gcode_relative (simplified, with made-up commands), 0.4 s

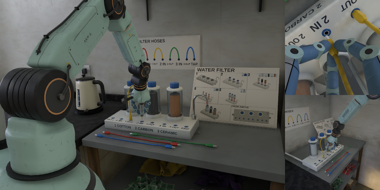R 566 276 96, 24 28 -93, 60 71 37, 8, tips 0 -12 146, 11 5 146, -10 6 146. Base. Camera -201 -546 495, 66 70 -27, 71 -70 -6

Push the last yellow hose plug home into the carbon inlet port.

G91 G1 X2.4 Y3.0 Z-11.8 A0.4 B-2.3 C0.0 S15.1
M100 (index) -0.2 1.2 0.0
